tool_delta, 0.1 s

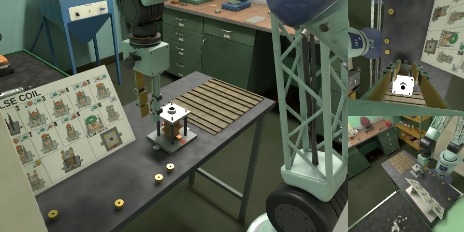R -80 526 809, 1 100 1, -73 0 68, 42. Base. Camera 693, 0 55 83, 100 0 0

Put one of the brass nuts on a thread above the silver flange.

R550500504500503500500 B500500500
